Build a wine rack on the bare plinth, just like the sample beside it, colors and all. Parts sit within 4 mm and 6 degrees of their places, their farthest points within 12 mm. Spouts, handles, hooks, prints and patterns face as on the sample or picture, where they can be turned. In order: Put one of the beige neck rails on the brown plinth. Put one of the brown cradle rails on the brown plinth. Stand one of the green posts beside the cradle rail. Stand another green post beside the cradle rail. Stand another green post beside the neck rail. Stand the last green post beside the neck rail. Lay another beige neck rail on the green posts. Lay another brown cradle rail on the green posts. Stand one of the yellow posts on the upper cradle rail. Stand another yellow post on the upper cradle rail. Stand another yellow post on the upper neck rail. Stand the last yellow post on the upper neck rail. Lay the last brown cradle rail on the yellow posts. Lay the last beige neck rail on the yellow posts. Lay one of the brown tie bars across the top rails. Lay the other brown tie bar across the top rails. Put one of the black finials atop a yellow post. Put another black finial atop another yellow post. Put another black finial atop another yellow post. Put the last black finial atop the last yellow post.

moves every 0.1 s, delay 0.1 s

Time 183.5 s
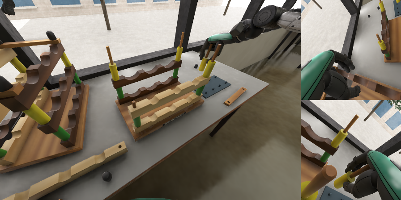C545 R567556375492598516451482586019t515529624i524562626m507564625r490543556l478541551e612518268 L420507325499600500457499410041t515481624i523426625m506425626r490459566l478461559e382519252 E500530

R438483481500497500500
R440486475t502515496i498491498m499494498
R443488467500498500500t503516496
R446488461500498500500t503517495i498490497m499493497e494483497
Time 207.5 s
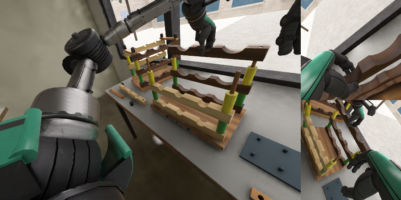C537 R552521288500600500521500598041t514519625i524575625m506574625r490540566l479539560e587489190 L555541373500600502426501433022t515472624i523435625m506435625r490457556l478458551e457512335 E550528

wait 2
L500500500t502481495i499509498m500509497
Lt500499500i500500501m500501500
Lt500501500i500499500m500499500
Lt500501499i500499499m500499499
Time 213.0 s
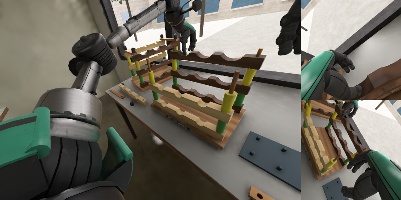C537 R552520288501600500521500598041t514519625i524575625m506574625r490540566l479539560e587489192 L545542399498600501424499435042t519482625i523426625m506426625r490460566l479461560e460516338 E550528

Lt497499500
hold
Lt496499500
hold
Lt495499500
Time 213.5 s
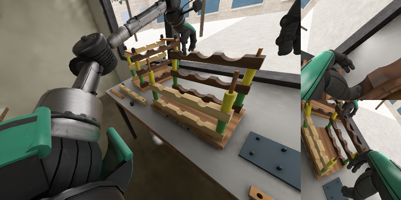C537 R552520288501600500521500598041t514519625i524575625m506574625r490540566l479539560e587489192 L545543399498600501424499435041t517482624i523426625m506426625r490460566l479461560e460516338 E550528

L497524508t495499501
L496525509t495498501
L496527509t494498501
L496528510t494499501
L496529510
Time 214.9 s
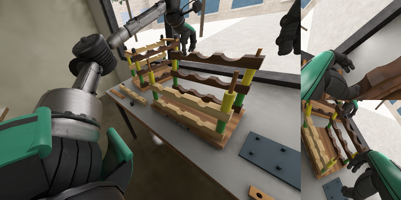C537 R552520288501600500521500598041t514519625i524575625m506574625r490540566l479539560e587489192 L545543398498600501424499435038t516479624i523426625m506426625r490460566l479461560e459516338 E550528

L496530511
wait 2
Lt492503500
L495530510
Lt492504500
L495530510
Lt492504501
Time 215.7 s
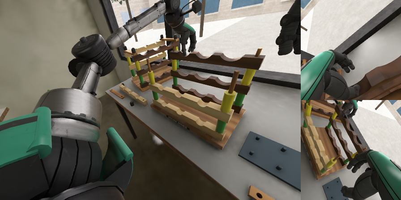C537 R552520288501600500521500598041t514519625i524575625m506574625r490540566l479539560e587489192 L545543398498600501424499435038t515479624i523426625m506426625r490460566l479461560e459516338 E550528

hold
hold
Lt492505501
L495531511
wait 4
Lt492506500
hold
L496531510
Lt492505501
hold
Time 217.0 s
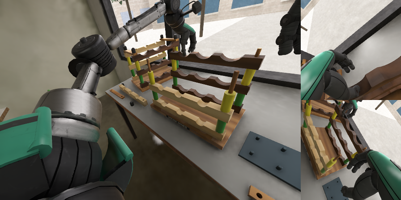C537 R552520288501600500521500598041t514519625i524575625m506574625r490540566l479539560e587489192 L545544398498600501424499435039t515480623i523426625m506426625r490460566l479461560e459516338 E550528

hold
L498515506t492508501i500498500m500498500
L499501501500500500500
L500493501t493508501
L499484501
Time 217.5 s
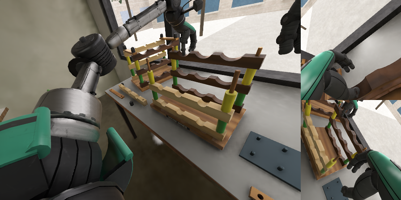C537 R552520288500600500521500598041t514519625i524575625m506574625r490540566l479539560e587489190 L544543396497600499425497434046t510485625i523424625m506424625r490460566l479461560e458516336 E550528

L497468498t502500500e504486496
L493458496t506496500
L474463496t507495499
L454478496
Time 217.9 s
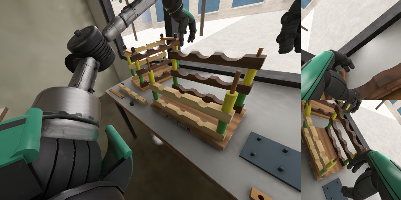C537 R552520288501600500521500598041t514519625i524575625m506574625r490540566l479539560e587489191 L542530396498600501424499435046t512485625i523424625m506424625r490460566l479461560e459512335 E550528

L438498496
L434513494499501500500
L434522493
L435525494
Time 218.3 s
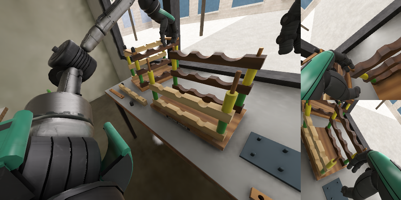C537 R552520288501600500521500598041t514519625i524575625m506574625r490540566l479539560e587489190 L518530394499600501424499435044t515482624i523424625m506424625r490460566l479461560e442516334 E550528

L436526496
L436528498499501500500
L436529502
L438530506
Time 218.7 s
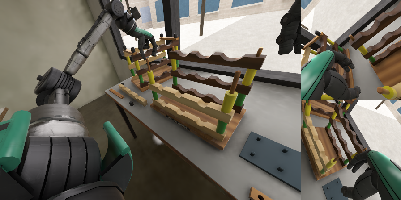C537 R552520288500600500521500598041t514519625i524575625m506574625r490540566l479539560e587489190 L492540393499600500424500436044t515482624i523424625m506424625r490460566l479461560e422530328 E550528

L441532512500501501500e479526482
L443533518e485521486
L448535526500501500500e492515492
L452536533e498505498
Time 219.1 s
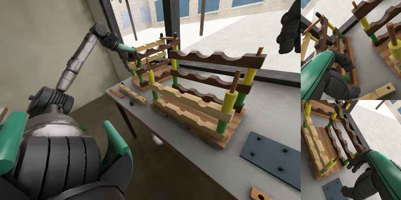C537 R552520288500600500521500598041t514519625i524575625m506574625r490540566l479539560e587489190 L467553399499600500423499436044t515482624i523424625m506424625r490460566l479461560e412541321 E550528

L457541536499501500500e503499502
L463543536e507494506
L469551532
L476556526
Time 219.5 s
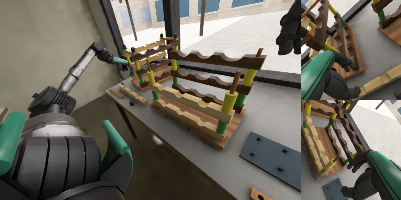C537 R552521288501600500521500598041t514519625i524575625m506574625r490540566l479539560e587489190 L451570413500600499422499438044t515482624i523424625m506424625r490460566l479461560e413542321 E550528

L484556517
L491550510
L497537504
L499524501
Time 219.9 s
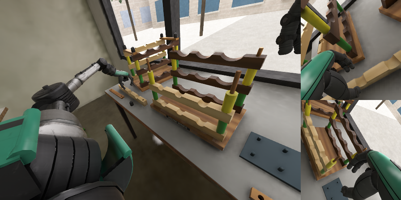C537 R552520288501600500521500598041t514519625i524575625m506574625r490540566l479539560e587489190 L445591419499600499422498438044t515482624i523424625m506424625r490460566l479461560e416540324 E550528

L501511500
L500504500
hold
hold
hold
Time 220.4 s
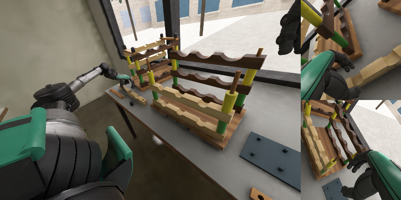C537 R552521288501600500521500598041t514519625i524575625m506574625r490540566l479539560e587489190 L444595420499600499422499437044t515482624i523424625m506424625r490460566l479461560e416540324 E550528

hold
L502500500
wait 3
L500505500t500498500i500502500m500502500
L500510500501501501500i500501500m500501500
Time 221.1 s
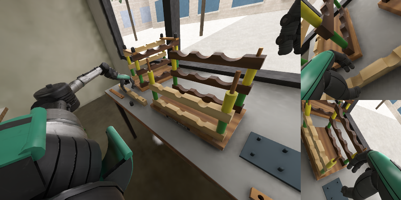C537 R552521288500600500521500598041t514519625i524575625m506574625r490540566l479539560e587489190 L445596420499600499422499437044t515482624i523424625m506424625r490460566l479461560e416540324 E550528

L500517500t501488498i500506499m500505499r500500498l500499498
L500520500t500500501i501500500m500499500r500500501l500499500
L500519500t500492499i500504499m500504499r500500499l500500499
L500514500t500504501i500499501m500500501r500500501l500500501
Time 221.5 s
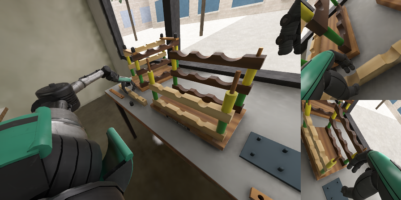C537 R552521288501600500521500598041t514519625i524575625m506574625r490540566l479539560e587489190 L445602420498600500421499438033t515476623i524428625m506427624r490460565l479460559e417540325 E550528

L500508500t500495499i500502500m500503500r500500499l500501500
Lt500504501i500499501m500499501r500500501l500500501
hold
hold
